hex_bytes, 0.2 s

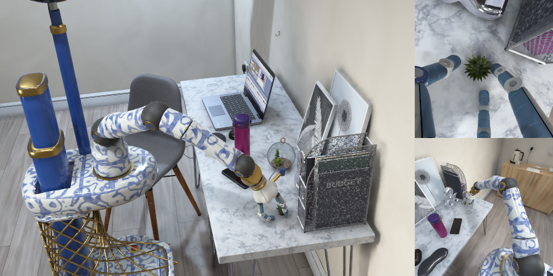R 189 1145 1377, 50 86 15, 2 16 -99, 53, tips 0 -45 147, 13 13 155, -34 20 147. Camera 1180, -3 52 85, 100 6 0

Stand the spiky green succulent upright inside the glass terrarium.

800800800800800800A79800821806800800800800800800
